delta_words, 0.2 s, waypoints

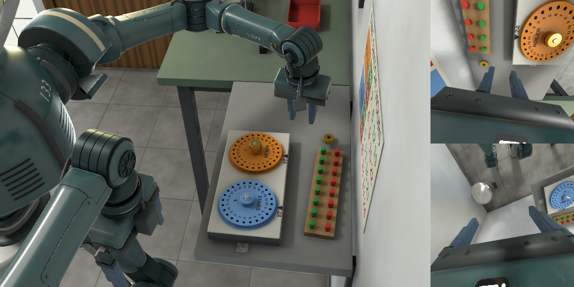R -176 638 403, 0 100 0, 36 0 93, 110. L 125 776 817, 5 99 12, -92 0 40, 34. Base. Camera 885, -7 72 69, 100 9 0

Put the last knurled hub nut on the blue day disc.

R right 0 L right 34 down 23 away 11 tipaway 2 cw 27 tipright 2 B500500500
